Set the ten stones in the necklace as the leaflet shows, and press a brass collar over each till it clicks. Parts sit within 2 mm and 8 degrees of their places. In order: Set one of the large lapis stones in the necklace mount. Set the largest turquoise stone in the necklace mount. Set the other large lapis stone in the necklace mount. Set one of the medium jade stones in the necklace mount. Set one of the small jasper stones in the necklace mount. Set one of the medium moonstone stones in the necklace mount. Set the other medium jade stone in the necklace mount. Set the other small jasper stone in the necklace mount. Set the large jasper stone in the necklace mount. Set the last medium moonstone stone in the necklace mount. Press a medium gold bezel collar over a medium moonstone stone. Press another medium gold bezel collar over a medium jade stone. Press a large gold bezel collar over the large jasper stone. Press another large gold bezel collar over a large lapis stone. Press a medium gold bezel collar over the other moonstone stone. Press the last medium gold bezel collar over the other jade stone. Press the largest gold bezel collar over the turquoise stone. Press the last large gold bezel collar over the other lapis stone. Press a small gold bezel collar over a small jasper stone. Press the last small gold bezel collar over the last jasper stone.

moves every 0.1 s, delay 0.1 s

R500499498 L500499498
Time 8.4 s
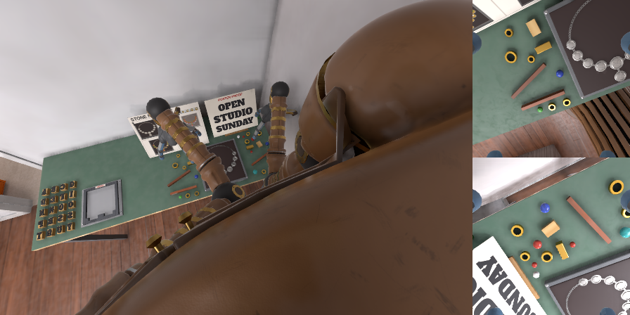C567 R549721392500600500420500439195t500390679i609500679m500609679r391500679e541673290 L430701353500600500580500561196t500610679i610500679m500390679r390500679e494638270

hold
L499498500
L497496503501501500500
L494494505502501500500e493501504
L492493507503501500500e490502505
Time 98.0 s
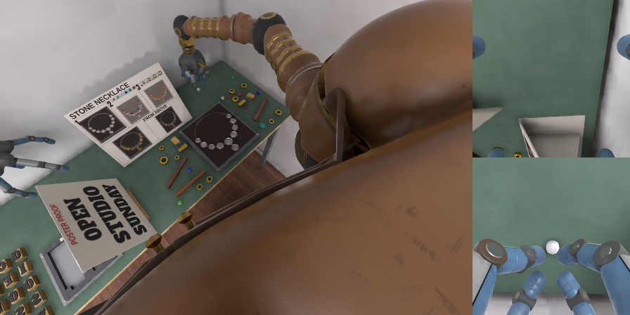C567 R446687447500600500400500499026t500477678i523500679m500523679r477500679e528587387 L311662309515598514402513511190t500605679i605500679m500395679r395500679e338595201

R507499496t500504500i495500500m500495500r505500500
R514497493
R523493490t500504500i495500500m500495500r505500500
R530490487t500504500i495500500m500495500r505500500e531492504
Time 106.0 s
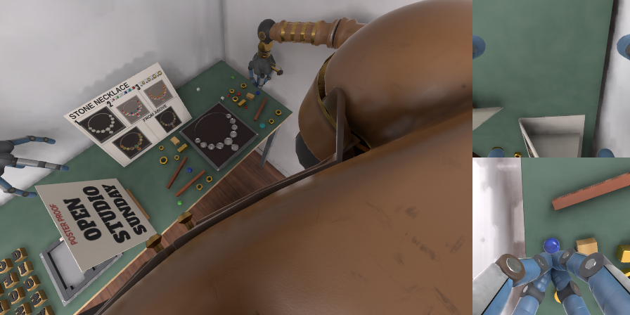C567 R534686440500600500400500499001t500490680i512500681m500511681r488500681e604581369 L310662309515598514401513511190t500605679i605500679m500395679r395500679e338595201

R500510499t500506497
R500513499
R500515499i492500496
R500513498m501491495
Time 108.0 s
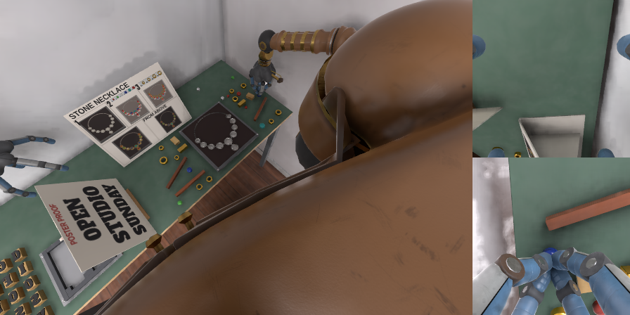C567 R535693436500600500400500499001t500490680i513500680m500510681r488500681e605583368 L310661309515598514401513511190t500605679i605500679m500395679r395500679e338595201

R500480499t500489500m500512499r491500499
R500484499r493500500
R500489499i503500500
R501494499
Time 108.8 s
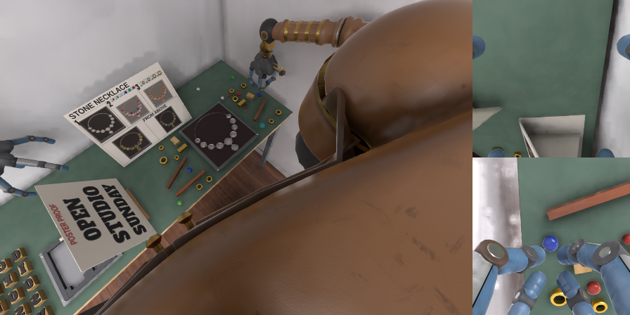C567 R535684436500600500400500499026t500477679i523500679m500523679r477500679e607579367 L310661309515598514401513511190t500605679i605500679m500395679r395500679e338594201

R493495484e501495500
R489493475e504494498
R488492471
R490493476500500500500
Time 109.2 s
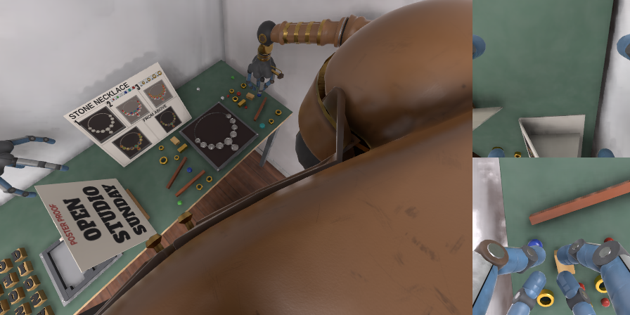C567 R532682430500600500400500499026t500477679i523500679m500523679r477500679e608576366 L310661309515598514401513511190t500605679i605500679m500395679r395500679e338595201

R493495483
R497497491
hold
hold
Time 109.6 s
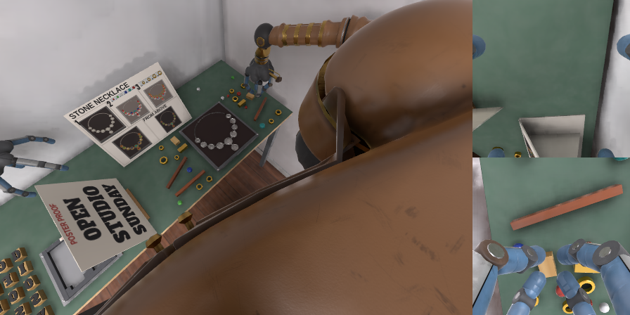C567 R529680422500600500400500499026t500477679i523500679m500523679r477500679e610575365 L310661309515598514401513511190t500605679i605500679m500395679r395500679e338594202

Ri501500500r499500500
Rt500488504i517500506m500513504r483500506
R500499499t500459508i554500509m500541508r446500509
Rt500434504i591500496m500568504r409500496
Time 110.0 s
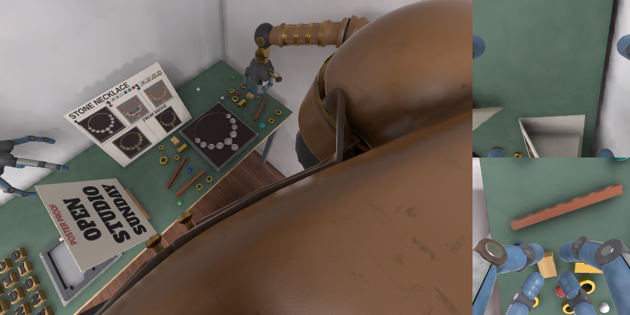C567 R529680422500600500400500499041t500469682i533500683m500530681r467500683e610575365 L310661309515598514401513511190t500605679i605500679m500395679r395500679e338594201

Rt500438498i593500479m500571496r406500480
Rt500454492i562500477m500549492r438500477
Rt500475493i528500485r471500484
Rt500489496i518500487r487500491
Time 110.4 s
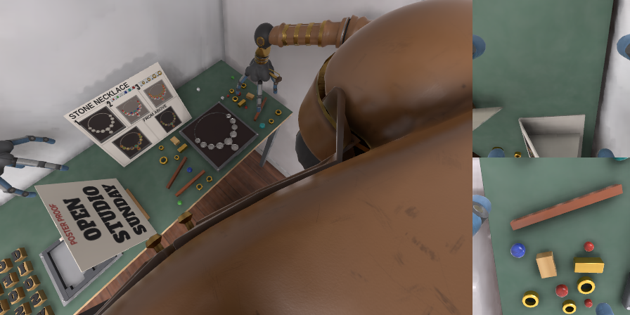C567 R529680422500600500400500499190t500395681i632500668m500605681r368500669e610575365 L310661309515598514401513511190t500605679i605500679m500395679r395500679e338594201

Ri512500490r489500491
Rt500501500r494500495
R500500499t500507500m500498499r494500495
R500501500501501500500t500512500m500492499
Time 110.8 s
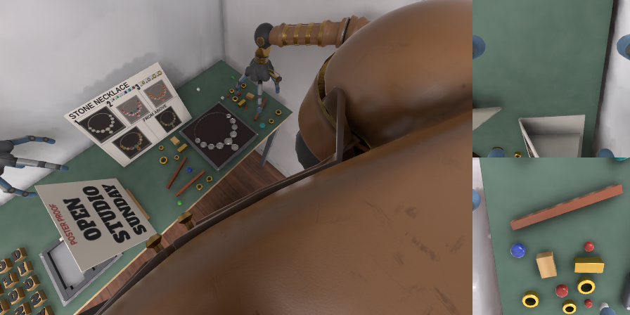C567 R529680422500600500400500499195t500390679i645500658m500609679r357500661e610575365 L310661309515598514401513511190t500605679i605500679m500395679r395500679e338594201

R500503500501503500500t500512500m500489500
R497504497500504500500t500509500m500489500
R494504493500506500500t500506500m500488500
R493503490500507500500t500504500m500489500
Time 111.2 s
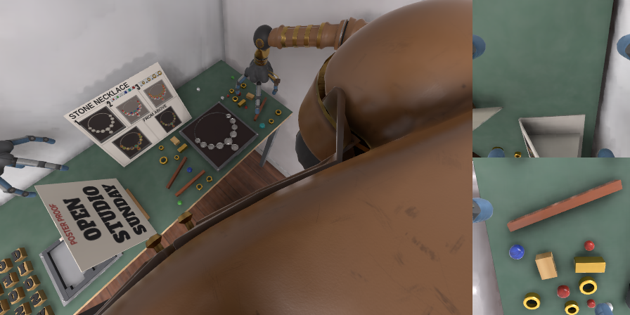C567 R528682422500600500400500504172t500405679i646500657m500596679r356500659e610577365 L310661309515598514401513511190t500605679i605500679m500395679r395500679e338594201

R492502490500507500500t500505500m500489500
R492500490500508500500t500506500m500488500
R492500491500508500500t500507500m500488500
R493500491500508500500t500508500m500488500e494501504
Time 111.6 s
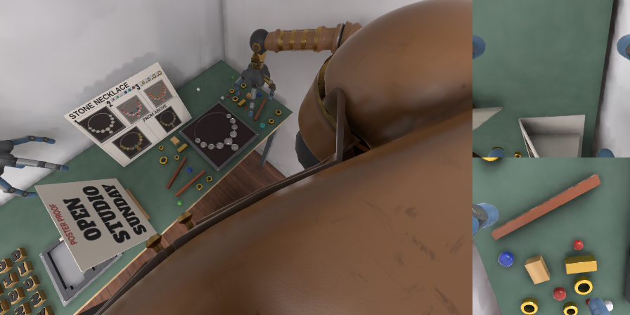C567 R524683418500600500401500517150t500412679i646500657m500582679r356500659e609579366 L310661309515598514401513511190t500605679i605500679m500395679r395500679e338594202

R493500491500508500500t500508500m500488500
R493499492500508500500t500508500m500488500
R493499493500508500500t500508500m500488500
R493498494500508500500t500508500m500488500
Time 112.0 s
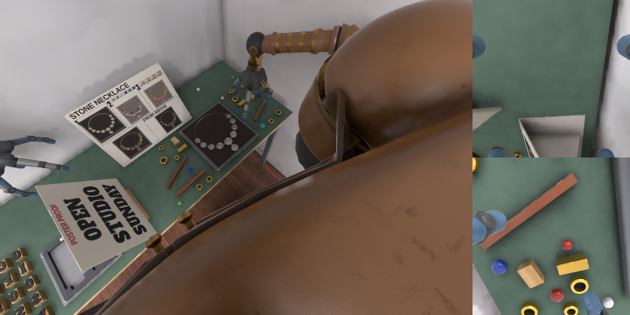C567 R521683415500600500404500529125t500422679i646500657m500567679r356500659e608580366 L310662309515598514401513511190t500605679i605500679m500395679r395500679e338595202

R493498493500508500500t500508500m500488500
R493498494500508500500t500510500m500488500
R493498495500508500500t500512500m500488500
R493497496500508500500t500512500m500488495
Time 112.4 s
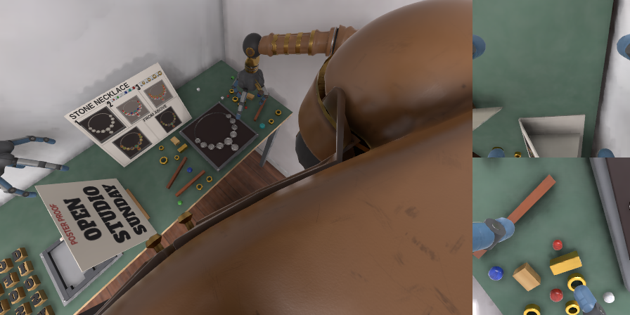C567 R518683413501600500409501541099t500434679i646500657m500552679r356500659e607581367 L310662309515598514401513511190t500605679i605500679m500395679r395500679e338595202

R493497496500508501500t500513500m500487490
R493496497500508501500t500513500m500489487
R493496498500508500500t500513496m500488489e492499506
R493496500500508500500t500513490m500489493
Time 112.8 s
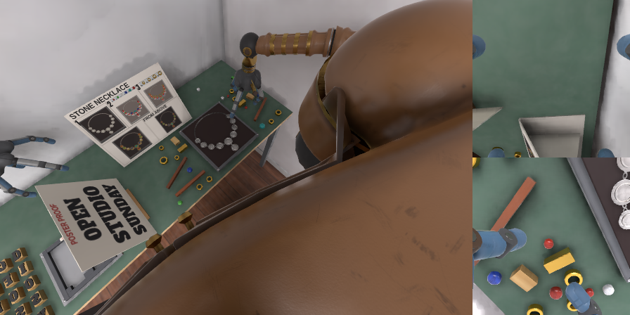C567 R515682412500600500414500551070t500449679i646500657m500538669r356500659e606583367 L310662309515598514401513511190t500605679i605500679m500395679r395500679e338595202

R494496502500508500500t500511488m500491497
R494496503500508500500t500512488
R495496504500508500500t500511493
R498497505500508500500
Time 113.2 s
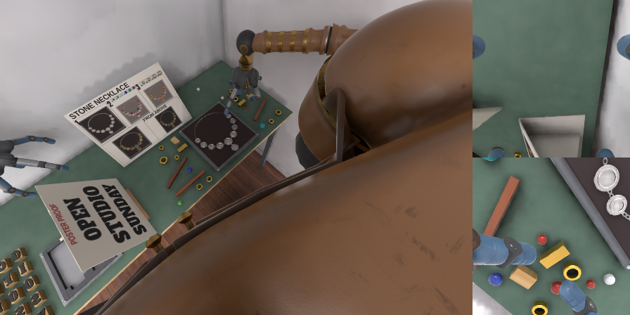C567 R511680413500600500423500563040t500467665i646500657m500526663r356500659e603583369 L310662309515598514401513511190t500605679i605500679m500395679r395500679e338595201

R499498505500508500500t500505499
R500498506500508500500t500499502i500500501m500497499
R502499507501508500500t500499499i496500503m500488493r501500501
R503500506501508500500t500497499i500500501m500500501r498500498
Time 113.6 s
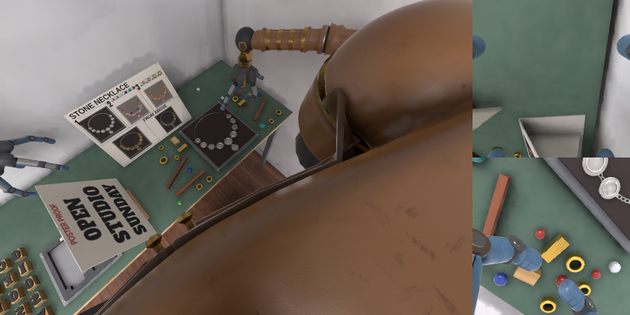C567 R511680416500600500431501573033t500472664i646500657m500524662r356500659e602584370 L310662309515598514401513511190t500605679i605500679m500395679r395500679e338595201

R503501505500508500500t500503499m500503502r498500498
R504502505500508500500
R504502505500508500500
R504502504500508500500r497500497e498501501
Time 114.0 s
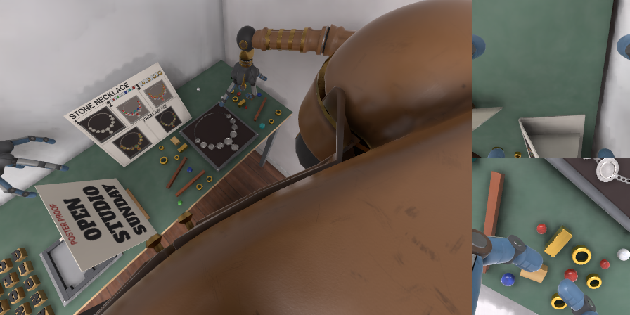C567 R513681419501600500441501581031t500474663i646500657m500524662r356500660e601585370 L310662309515598514401513511190t500605679i605500679m500395679r395500679e338595201

R505503504501508500500
R506503504501508500500
R505503503500508500500
R505503503500508500500
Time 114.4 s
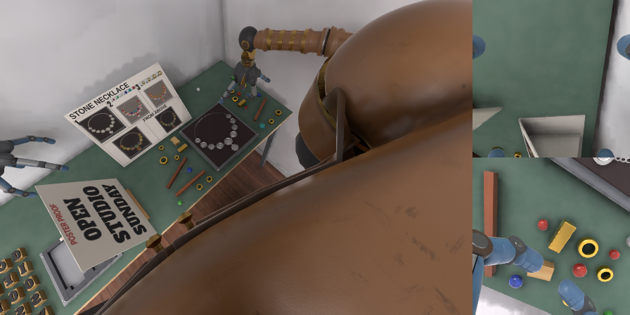C567 R514682421501600500451500587031t500474663i646500657m500525663r356500660e602586369 L310662309515598514401513511190t500605679i605500679m500395679r395500679e338595201

R506503503500508500500
R506503503500508500500
R506503503501508500500
R506503503501508500500
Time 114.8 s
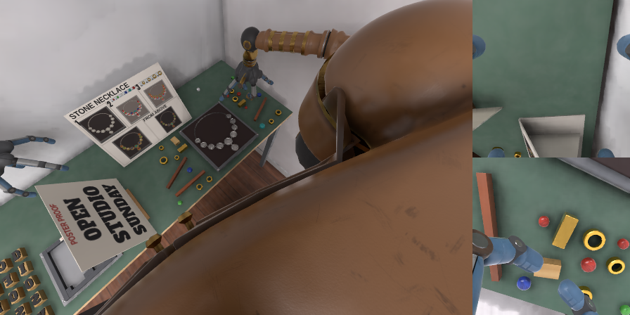C567 R516684423500600499462501593031t500474663i646500657m500525663r356500660e602588368 L310662309515598514401513511190t500605679i605500679m500395679r395500679e338595201

R506503503500508500500
R506503503500508500500e498501501
R506503503500508500500
R506503503500508500500
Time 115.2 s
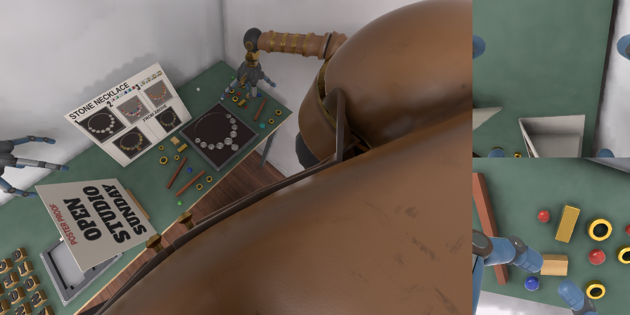C567 R519686425501600500476500597031t500474663i646500657m500525663r356500660e603590367 L310662309515598514401513511190t500605679i605500679m500395679r395500679e338595201

R506503503500508500500
R506503503501508500500
R506503503501508500500
R507503503500508500500
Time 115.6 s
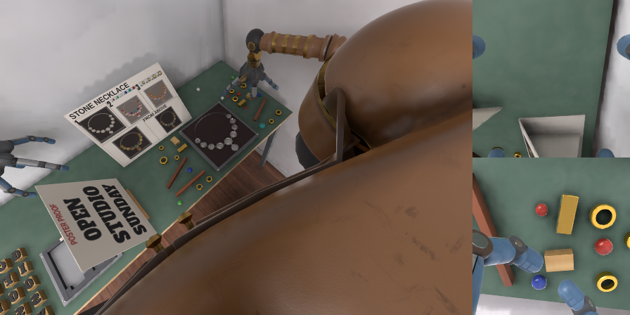C567 R522688426500600500489500599031t500474663i646500657m500525663r356500660e604591366 L310662309515598514401513511190t500605679i605500679m500395679r395500679e338595201

R507503503500508500500
R507503503500508500500
R507503504500508500500
R508503504501508500500
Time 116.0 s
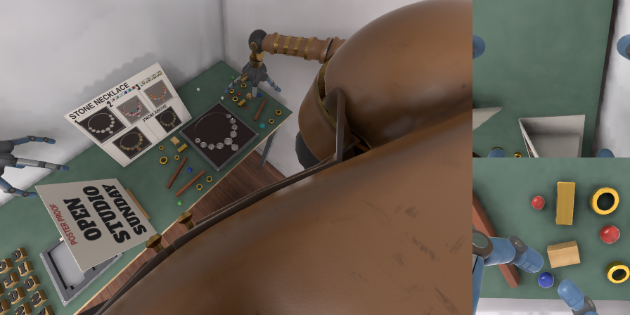C567 R525689428500600499501501600031t500474663i646500657m500525663r356500660e604593365 L310662309515598514401513511190t500605679i605500679m500395679r395500679e338595201

R508503504501508500500e498502501
R508503504500508500500e498501501
R508503505500508500500e498501501
R509503505500508500500e498503500
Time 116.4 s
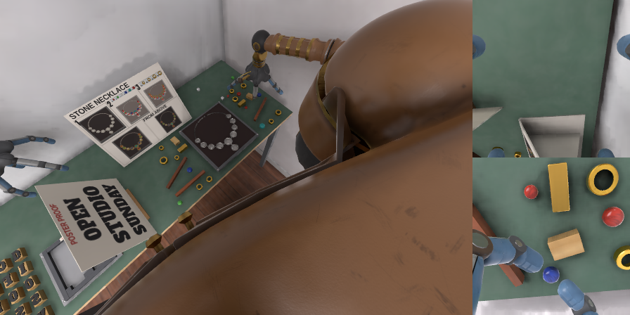C567 R528691431500600499514500599031t500474663i646500657m500525663r356500660e605594364 L310662309515598514401513511190t500605679i605500679m500395679r395500679e338595201

R509502505500508500500
R509502506501508500500
R510503507501508500500
R510503507500507500500
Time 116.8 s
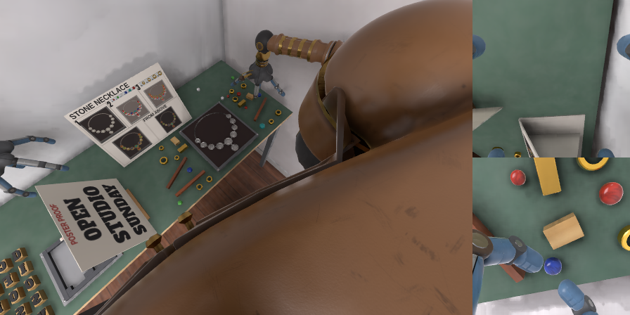C567 R532693434500600500527500596031t500474663i646500657m500525663r356500660e605596363 L310662309515598514401513511190t500605679i605500679m500395679r395500679e338595201

R509502506500506500500
R506500503
hold
hold
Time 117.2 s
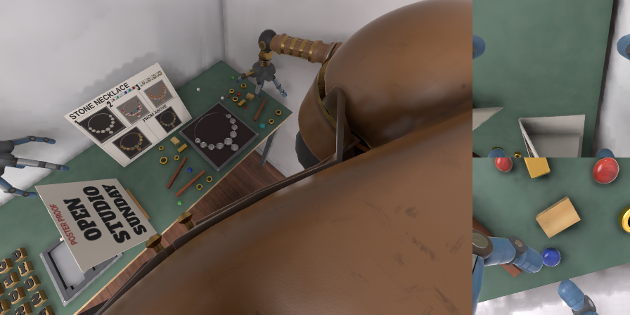C567 R536694436500600499534500594031t500474663i646500657m500525663r356500660e605597363 L310662309515598514401513511190t500605679i605500679m500395679r395500679e338595201

hold
R500505499
R501511499
R501515499
R500515499e493506503
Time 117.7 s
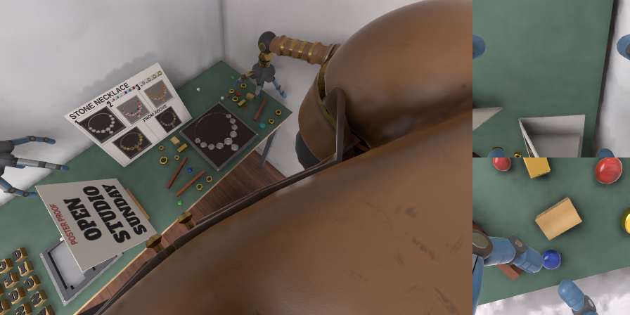C567 R536697436500600500533500594031t500474663i646500657m500525663r356500660e605599363 L310662309515598514401513511190t500605679i605500679m500395679r395500679e338595202

R500513499
R500509499
R500507498
R501504499
